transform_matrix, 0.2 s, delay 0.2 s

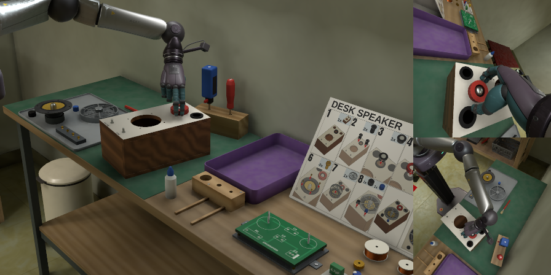R 629 -234 150, 0 0 -100, -63 -77 0, 68, tips 15 5 125, 24 89 125, 6 88 126, -10 41 60, -22 40 55. Base. Camera -424 -1495 821, 62 66 -43, 73 -68 1
matrix: 0.773 -0.635 0.002 0.629 -0.635 -0.773 0.003 -0.234 0.000 -0.003 -1.000 0.150; gripper: 0.068; thumb: 0.015 0.005 0.125; index: 0.024 0.089 0.125; middle: 0.006 0.088 0.126; ring: -0.010 0.041 0.060; little: -0.022 0.040 0.055
base: 0.000 0.000 0.000

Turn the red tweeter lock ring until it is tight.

matrix: 0.903 -0.429 0.000 0.630 -0.429 -0.903 0.004 -0.235 -0.001 -0.003 -1.000 0.156; gripper: 0.067; thumb: 0.015 0.006 0.125; index: 0.024 0.088 0.125; ring: -0.010 0.040 0.065; little: -0.022 0.039 0.059
